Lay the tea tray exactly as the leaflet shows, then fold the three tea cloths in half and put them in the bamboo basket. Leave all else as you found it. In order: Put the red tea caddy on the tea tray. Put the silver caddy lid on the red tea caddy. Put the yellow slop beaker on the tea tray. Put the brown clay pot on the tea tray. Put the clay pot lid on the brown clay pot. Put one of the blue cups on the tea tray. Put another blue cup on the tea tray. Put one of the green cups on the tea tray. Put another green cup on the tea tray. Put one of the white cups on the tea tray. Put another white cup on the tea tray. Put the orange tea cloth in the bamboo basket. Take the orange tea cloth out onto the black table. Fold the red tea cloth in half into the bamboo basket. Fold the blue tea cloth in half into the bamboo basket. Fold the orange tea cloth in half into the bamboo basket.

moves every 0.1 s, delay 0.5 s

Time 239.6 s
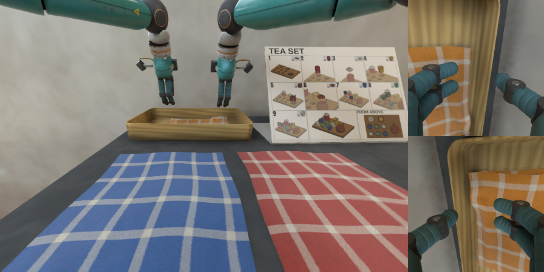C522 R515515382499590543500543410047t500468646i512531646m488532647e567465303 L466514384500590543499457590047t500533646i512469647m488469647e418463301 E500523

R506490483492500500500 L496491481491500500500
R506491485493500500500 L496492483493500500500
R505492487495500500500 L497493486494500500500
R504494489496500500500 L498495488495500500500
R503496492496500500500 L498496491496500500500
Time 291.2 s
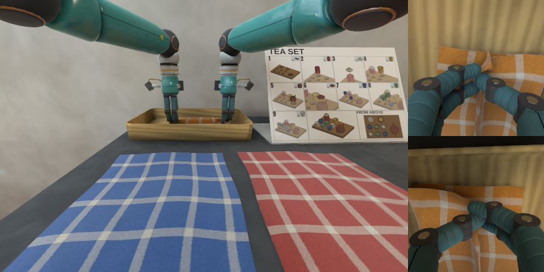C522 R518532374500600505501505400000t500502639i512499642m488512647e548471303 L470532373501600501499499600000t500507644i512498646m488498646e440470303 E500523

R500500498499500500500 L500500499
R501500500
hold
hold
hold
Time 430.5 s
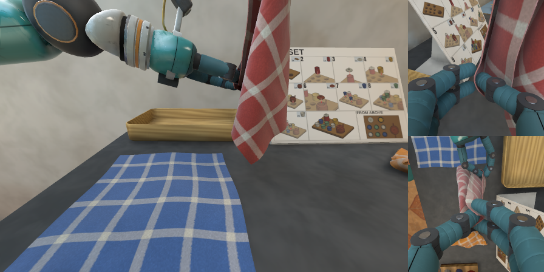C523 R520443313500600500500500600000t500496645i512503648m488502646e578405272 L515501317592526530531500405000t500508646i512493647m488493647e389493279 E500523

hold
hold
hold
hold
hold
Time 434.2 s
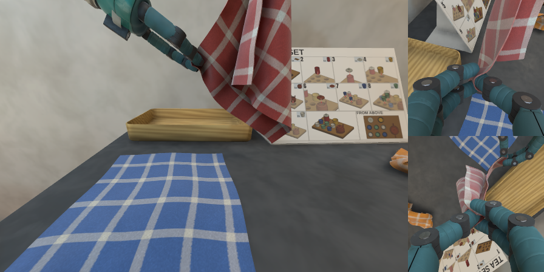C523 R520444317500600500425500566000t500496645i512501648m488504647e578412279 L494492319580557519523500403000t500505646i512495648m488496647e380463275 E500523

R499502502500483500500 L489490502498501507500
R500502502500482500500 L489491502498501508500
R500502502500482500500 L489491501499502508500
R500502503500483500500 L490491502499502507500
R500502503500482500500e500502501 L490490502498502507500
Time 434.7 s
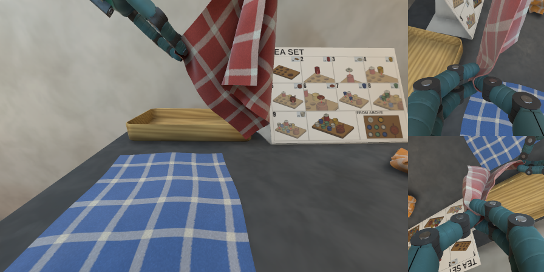C523 R520444318500600500408500539000t500496645i512501647m488504647e578413280 L488488320572568514519500402000t500505646i512495648m488496647e381457275 E500523

R500502503500482500500 L490491502498502508500
R500502502500482500500 L490491502499502508500
R500503502500482500500e500500500 L490491502499501507500
R500503502500482500500e500496497 L490491502499501507500
R500503502500483500500 L491491501499502508500
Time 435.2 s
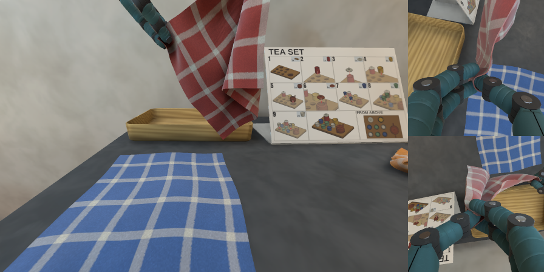C523 R520445319500600500400500506000t500496645i512501647m488504647e577415282 L481483321562577510516500401000t500505646i512495648m488496647e383452276 E500523

R501504503500483500500 L491491501499502508500
R501504503500482500500 L491491502499502507500
R500504502500482500500 L492491502499502507500
R500504502501483500500e501502501 L492491502499502507500
R500504502501484500500e501498498 L492492502500501507500
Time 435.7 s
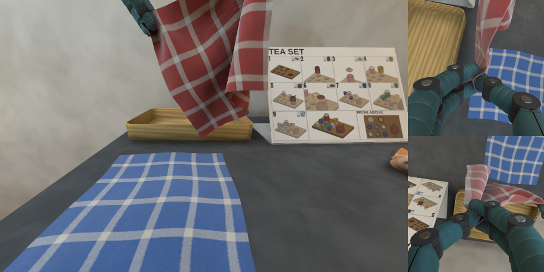C522 R517443322500600500404500471000t500496645i512500647m488504647e575412285 L473474324551586507514500401000t500505646i512495648m488496647e384444279 E500523

R500504502500484500500e500496498 L492492501500501507500
R500505502500484500500e500499500 L493491501499502507500
R500505502500484500500e501503502 L494492501499502507500
R500506503500485500500e501505503 L494494501499501507500
R500504502500485500500 L494492502500501506500
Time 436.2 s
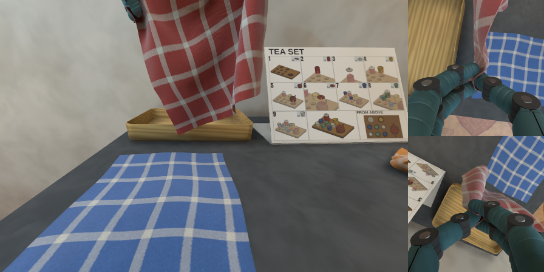C522 R518445324500600500419500441000t500497645i512500647m488505647e576414286 L468469325539592503510500400000t500505646i512495648m488497647e388440282 E500523

R500506502500485500500 L494493501500502506500
R500505502500486500500 L495493501500502506500
R500505502500487500500 L496493501500501506500
R500505502500487500500 L496493501500501506500
R500505501500487500500 L496494501499501505500
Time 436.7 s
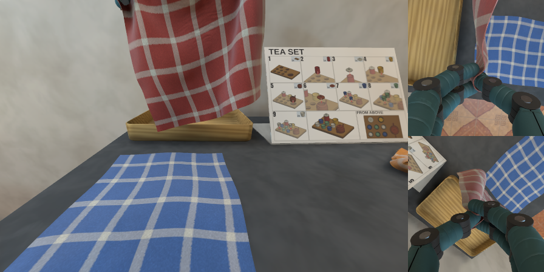C523 R520452323500600500440500420000t500497645i512499647m488505647e578419284 L466469324526596501507500400000t500505646i512495648m488497647e394439282 E500523

R500506501500488500500 L496495501499501505500
R500506502500489500500 L497495501500501505500e506492500
R501505502500489500500e501501500 L498495501500501505500e506489499
R501504501500490500500 L497495501500501504500e505489498
R500503501500491500500 L498495501500501504500e504490497
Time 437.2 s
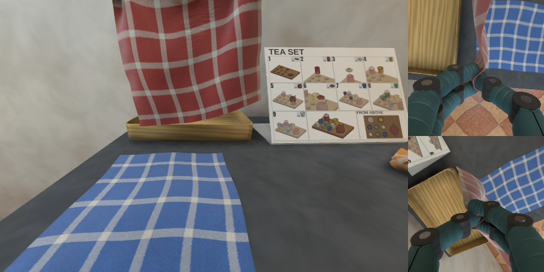C523 R520454324500600500463500407000t500497644i512499647m488505647e578422286 L463465325516599501504500400000t500505646i512495648m488497647e398436284 E500523

R499505501500492500500 L498497501500501504500e504492498
R500505501500492500500 L498497501500501503500e505492499
R500503501500493500500 L499496501500501502500e504492498
R500503501500494500500 L499498500500501503500e504493498
R500502501500495500500 L499497500e503493498
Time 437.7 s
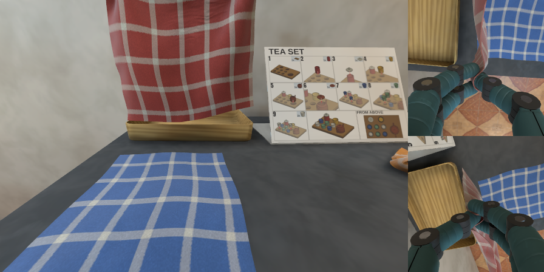C522 R518453327500600500484500401000t500497644i512499647m488505647e577419289 L459458327507600500502500400000t500505646i512495648m488497647e400427284 E500523

R500502500500496500500 L500498500500500502500e503494498
R500501500 L500499500500500501500
R500501500500499500500
hold
R500500500
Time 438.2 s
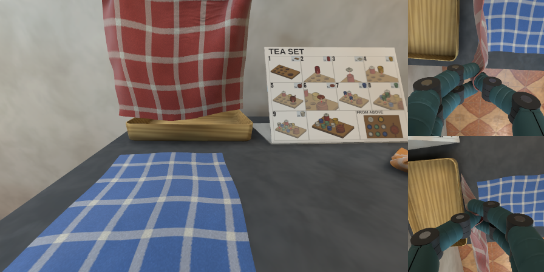C522 R518456327501600500497500400000t500497644i512499647m488505647e577421290 L458457327501600500501500400000t500505646i512495648m488497647e402423283 E500523

hold
hold
hold
hold
hold
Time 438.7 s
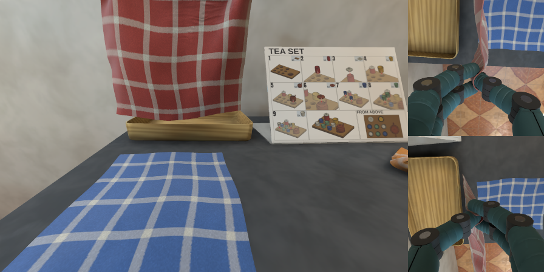C522 R518456327500600500501500400000t500497644i512499647m488505647e577421290 L458456327500600500501500400000t500505646i512495648m488497647e402422283 E500523

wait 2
R500500502 L500500503
R500501505 L500501505e503495499
R500502508 L500502507e504494499
R501502509 L500501509e505495500
R501502512 L500502512
R501502513 L500502513
R501503514 L499503514
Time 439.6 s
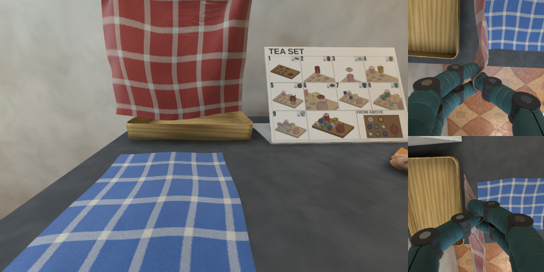C522 R518456328500600500500500400000t500497644i512499647m488505647e577421290 L458456328500600500501500400000t500505646i512495648m488497647e403422283 E500523

R501502515501500501500 L499502515
R501502515 L500502516
R501502515 L500503516
R501503516 L500503515
R501503515 L500503515
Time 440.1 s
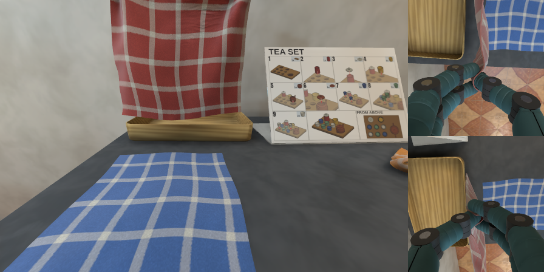C522 R518458335500600500500500400000t500497644i512499647m488505647e574423292 L458458335500600500501500400000t500505646i512495648m488497647e406421285 E500523

R501504515 L500503515
R502505514 L500505514
R501508513 L500508513
R501510512 L500510511
R500511510 L500511509
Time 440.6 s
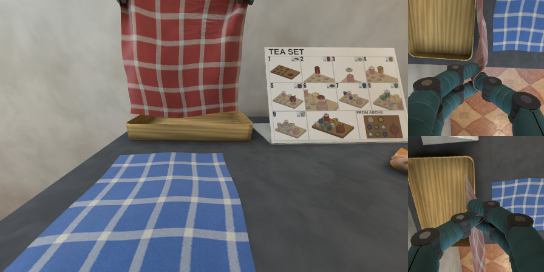C522 R519459343500600500501500400000t500497644i512499647m488505647e569425294 L458459343500600500501500400000t500505646i512495648m488497647e412423288 E500523

R500512508 L500512508
R500514506e500505502 L500514506
R500515504e502505502 L499515504
R500515503e502505503 L499515503
R500515503 L500514503
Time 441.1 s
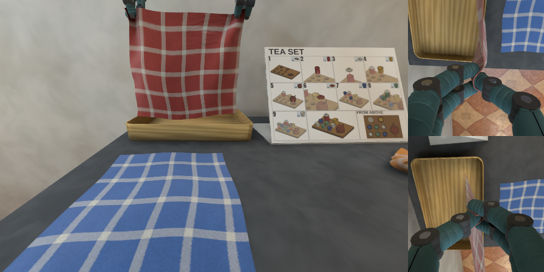C522 R519463350500600500501500400000t500497644i512499647m488505647e565428296 L458464350500600500501500400000t500505646i512495648m488497647e416426291 E500523

R500515503 L500515503
R500515503 L500515504
R500514505 L500514506
R500512508501500500500 L500513508501500501500
R500509511502500500500 L500509511502500501500
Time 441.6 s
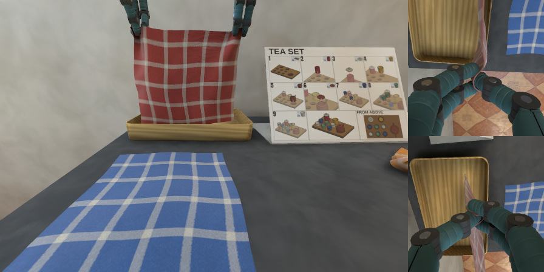C522 R519471353500600500501500400000t500497644i512499647m488505647e566431297 L458471353500600500501500400000t500505646i512495648m488497647e415430293 E500523

R500507513503500500500 L500506513503500500500
R500506514503500500500 L500505514503500500500
R500505514503500500500 L500505514503500500500
R500505514503500500500 L500506514504500500500
R500507514504500500500 L500507513504500500500
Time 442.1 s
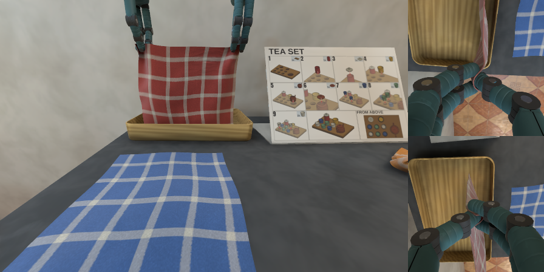C522 R519478357500600502501502400000t500497644i512499647m488505647e566435299 L458479357499600501501501400000t500505646i512495648m488497647e416433295 E500523

R499508513505500500500 L500508512504500500500
R499509511505500500500 L500509512505500500500
R500510511505500500500 L500511511505500500500
R500511511505500500500 L500511510505500500500
R500512510504500500500e501502500 L500511510505500500500
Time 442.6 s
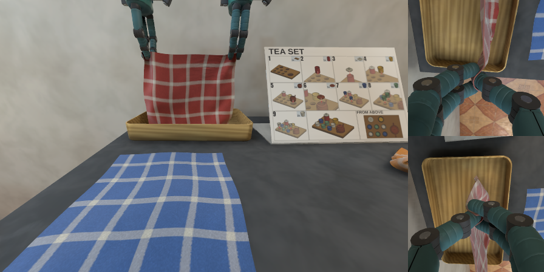C522 R519482364500600508501508400000t500497644i512499647m488505647e562438300 L457482364500600508501508400000t500505646i512495648m488497647e419436297 E500523

R500512510504500500500 L499511510505500500500
R500510510505500501500 L500511510504500500500
R500511510505500500500 L500511510504500500500
R500511510505500500500 L500511511505500500500
R499512510504500500500 L499511510505500500500
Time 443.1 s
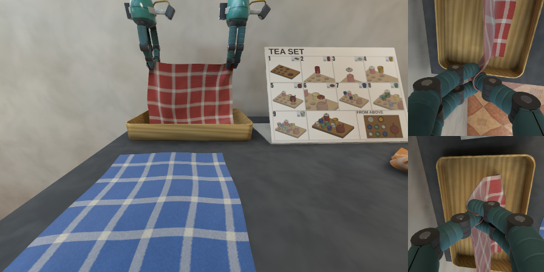C522 R519488371500599516501516401000t500497644i512499647m488505647e562440301 L458488371500599517501517401000t500505646i512495648m488497647e419438297 E500523

R500511510504500500500 L500512510504500500500
R500511510505500500500 L500511510504500500500
R501511511505500500500 L500511510505500500500
R500511510505500500500 L500511510505500500500
R499511510504500500500 L500512510505500500500
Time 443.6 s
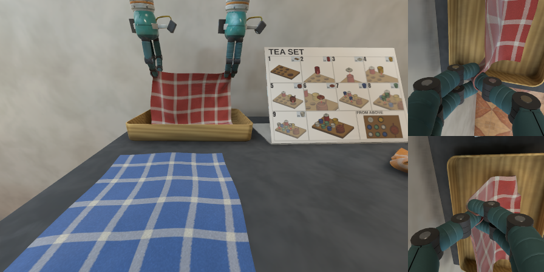C523 R522498375500597525500525403000t500497644i512499647m488505647e565447300 L460498375500597525500525403000t500505646i512496648m488497647e420445297 E500523

R500512510504500501500 L500511510505500500500
R500511510505500500500 L500510510504500500500
R500509509504500500500 L500510509504500500500
R500509508503500500500 L500509508504500500500
R500508507503500500500 L499507507503500500500
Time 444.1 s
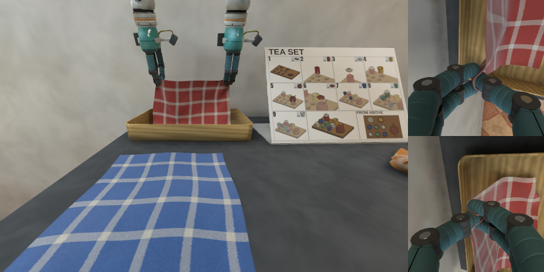C523 R521504381500594533500533406000t500497644i512499647m488505647e564451300 L460504381500594533500533406000t500505646i512496648m488497647e420449298 E500523

R500507506503500500500 L500506506502500500500
R500505505503500500500 L500506505502500500500
R500504504502500500500 L500505504502500500500
R500503503 L500503503502500500500
R500502501501500500500 L500502501
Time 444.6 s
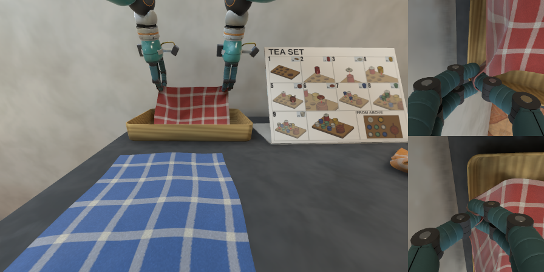C523 R522509386500592539500539408000t500497644i512499647m488505647e564454301 L460509386500592540500540408000t500505646i512496647m488497647e421452298 E500523

hold
R500500500
hold
hold
hold
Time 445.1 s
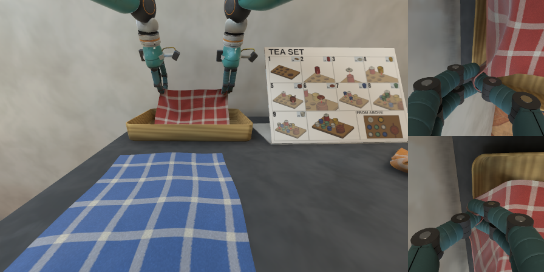C523 R521511388500591542500542409000t500497644i512499647m488505647e564456301 L460511388500591542500542409000t500505646i512496647m488497647e421454299 E500523

R500502500 L500501500
R500504500499500500500 L500503500
R500505500 L499505499499500500500
R500505499499500500500 L499505499
R500505499 L500505498499500500500
R500505499499500500500 L500505497499500500500
R500505498498500500500 L500505497498500500500
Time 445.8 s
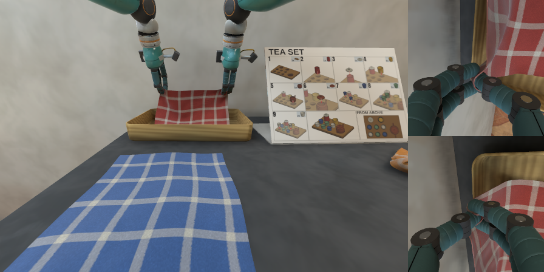C523 R521512388500591542500542409000t500497644i512499647m488505647e563456301 L460512387500591542500542409000t500505646i512496647m488497647e421454299 E500523

R500504497498500500500 L499505497498500500500
R500504496498500500500 L500505496498500500500
R500504496498500500500 L500504496498500500500
R500504496498500500500 L500503496498500500500
R500504496498500500500 L500503496498500500500
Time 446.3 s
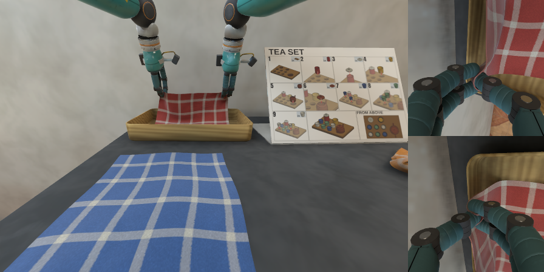C523 R522515387500592540500540408000t500497644i512499647m488505647e563458301 L459515386500592540500540408000t500505646i512496647m488497647e421455299 E500523

R500503496498500500500 L499503496498500500500
R500503496498500500500 L500503496497500500500
R500504496498500500500 L500503496
R500504496497500500500 L500503496498500500500
R500503496 L499503496498500500500
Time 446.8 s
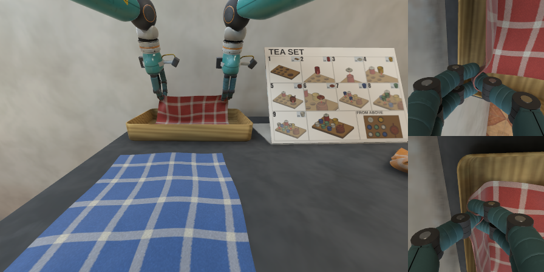C523 R521517385500593536500536407000t500497644i512499647m488505647e563459302 L459517384500593537500537407000t500505646i512496647m488497647e420456299 E500523

R500503496498500500500 L500504496498500500500
R500503496498500500500 L500504496498500500500
R499503496497500500500 L501503496497500500500
R500503496e499498500 L500503495497500500500
R500503496498500500500e500497500 L500504495498500500500
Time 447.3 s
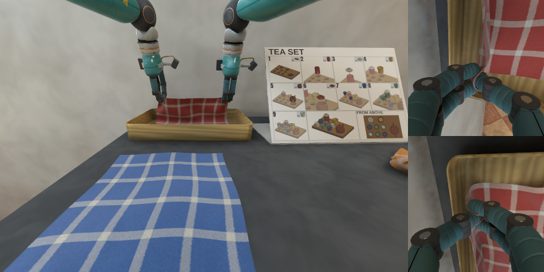C523 R521519382500595533500533405000t500497644i512499647m488505647e563459302 L459519382500595533500533405000t500505646i512496647m488497647e420457299 E500523

R500503496498500500500 L499503496498500500500
R500504495497500500500 L500503496498500500500
R500503496 L500502496498500500500
R500504496498500500500 L500504495497500500500
R500504496497500500500 L500504496
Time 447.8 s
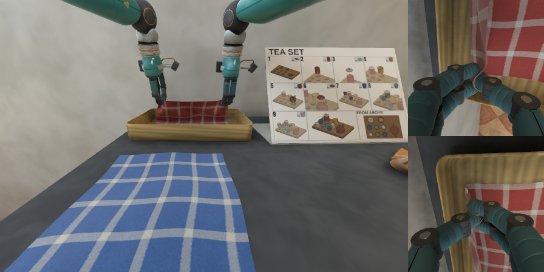C523 R521521380500596529500529404000t500497644i512499647m488505647e563459302 L459521379500596528500528404000t500505646i512496647m488497647e420457299 E500523

R500503496 L500504496498500500500
R500503496498500500500 L499504496497500500500
R501503496498500500500 L500503496
R500504496498500500500 L501503496498500500500
R500503496498500500500 L500503496498500500500
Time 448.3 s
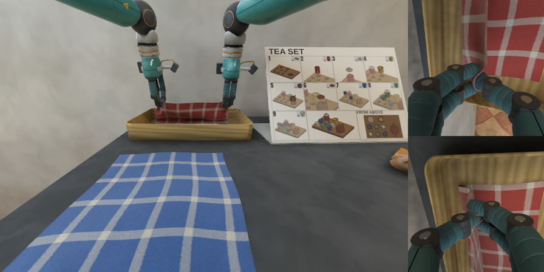C522 R519519379499597524500524403000t500497644i512499647m488505647e561456304 L457519378500597524501524403000t500505646i512496648m488497647e418454300 E500523

R499503495497500500500 L500504496498500500500
R500503495 L499503496498500500500
R500504496498500500500 L500503496498500500500
R501504497498500500500 L500503496498500500500
R500504496498500500500 L500504496497500500500
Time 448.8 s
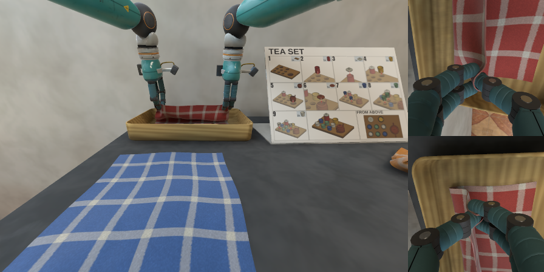C522 R519521377499598520500520402000t500497644i512499647m488505647e561457304 L457521376500598520501520402000t500505646i512496648m488497647e418455301 E500523

R500503496498500500500 L500504496
R500503496498500500500 L500504496498500500500
R500504496498500500500 L499503496
R500504496498500500500 L500503496498500500500
R500504496 L500504496
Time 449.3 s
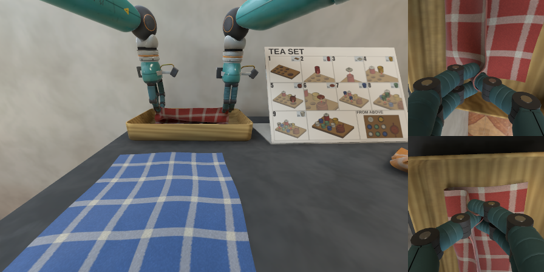C522 R519523375499599516500516401000t500497644i512499647m488505647e561458304 L457523374500599516501516401000t500505646i512496648m488497647e418456301 E500523

R499503496499500500500 L500504496499500500500
R500503496498500500500 L500504496498500500500
R500504496 L500504496
R500504496498500500500 L500504496498500500500
R500503496 L500503496
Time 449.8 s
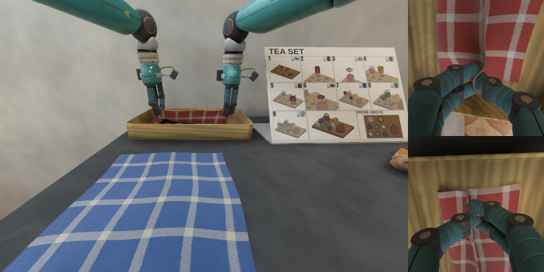C522 R519525372499599513500513401000t500497644i512499647m488505647e562459304 L457525371500599513501513401000t500505646i512496648m488497647e417457301 E500523

R500504496498500500500 L500503496499500500500
R501504496 L500504496498500500500
R500504496498500500500 L500504496
R500504496 L500504496498500500500
R499504496498499500500 L500504496
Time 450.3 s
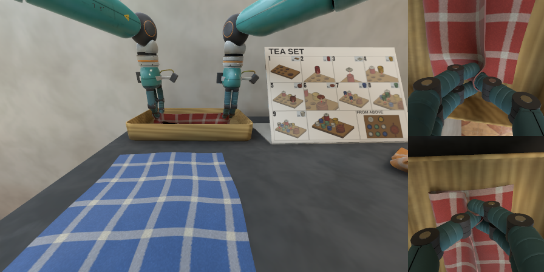C522 R519527370499600510500510400000t500497644i512499647m488505647e562460304 L457527369500600510501510400000t500505646i512496648m488497647e417458300 E500523

R500504496 L500504496499500500500
R500504496499500500500 L500504496498500500500
R501503496498500500500 L500504496
R500503496 L500503496498500500500
R499504496499500500500 L499503496
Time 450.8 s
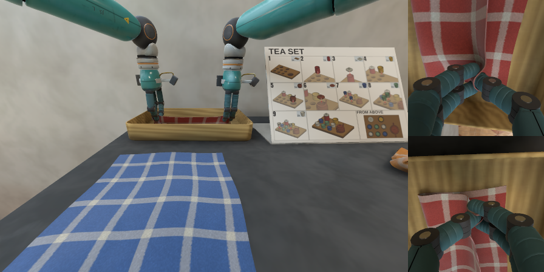C522 R519529368499600507501507400000t500497644i512499647m488505647e563461304 L457529367500600507501507400000t500504646i512496648m488497647e416459300 E500523

R500504496498500500500 L500504496499500500500
R501504496 L500504496499500500500
R500504496498500500500 L500504496498500500500
R500504496 L500504496498500500500
R500504496499500500500 L501503496
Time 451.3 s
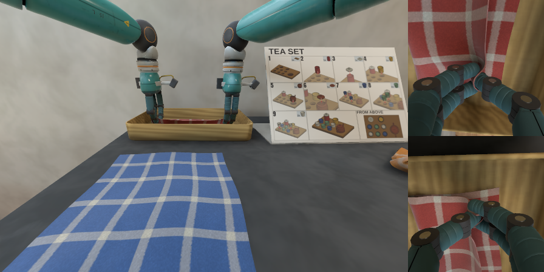C522 R519531365499600504501504400000t500497644i512499647m488505647e563462304 L457531364500600504501504400000t500504646i512496648m488497647e416459300 E500523

R500503497499500500500 L501503497499500500500
R500502498 L500502498499500500500
R500501499499500500500
hold
hold
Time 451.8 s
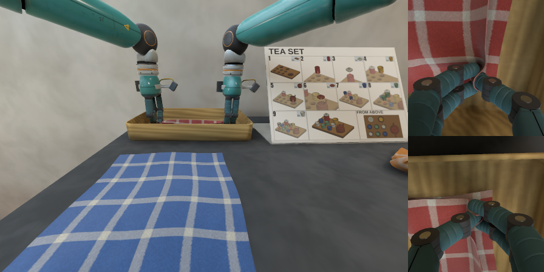C522 R519533363499600501501501400000t500497644i512499647m488505647e564464304 L457533362500600501501501400000t500504646i512496648m488497647e415460300 E500523

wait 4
Ri500493496 Lt500488494m500510496
Rt500503498i500498498m500495497 Lt500494496i500505496m500505497
Rt500493500i500509499m500504498 Lt500504498i500496498m500495499
Rt500487501i500514500m500510499 Lt500512499i500489499m500488499
Rt500485502i500516501m500511500 Lt500513500i500488500m500487500
Rt500486502i500515501m500510501 Lt500511501m500489501
Rt500495500i500507500m500504500 Lt500504501i500496501m500495501
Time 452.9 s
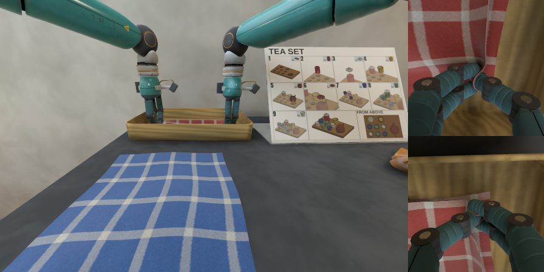C522 R519534362499600500501500400000t500497644i512500647m488505647e564464304 L457533361500600500501500400000t500504646i512496647m488497647e415461300 E500523

Ri500502500m500501500 Li500499500
Rt500502500i500499500
hold
Ri500499500 Lm500501500
hold
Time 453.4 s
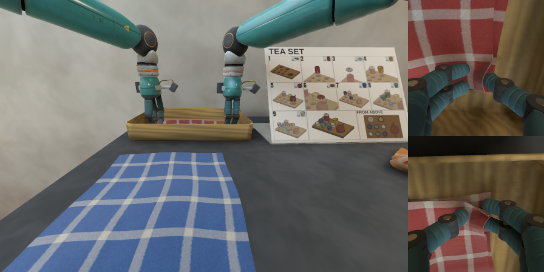C522 R519534362499600500501500400019t500481646i512517647m488516647e564464304 L457533361500600500501500400017t500518645i512484647m488484647e415461300 E500523

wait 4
R500498500 L500498500
R500495500 L500496499
R500492500 L500493499
R500490499 L500490500
R500488499500501499500e499489500 L500487500499500500500
R500485500 L500485499
R500482500 L500483499
